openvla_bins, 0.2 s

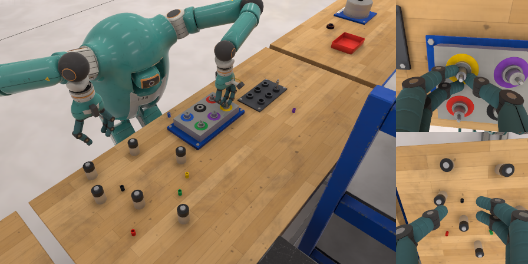R -299 10 904, 1 72 70, 68 -51 52, 40, tips 0 -29 146, 12 28 146, -12 28 146. L 109 -119 1225, 7 69 72, -68 56 -47, 3, tips 0 12 145, 12 -12 147, -12 -4 144. Base. Camera 1700, -2 -72 -70

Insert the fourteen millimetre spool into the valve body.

128 128 128 128 128 128 80 128 128 128 128 128 128 128 128 128 128 128 128 128 128 128 12 128 132 129 128 123 129 128 127 128 128 128 128
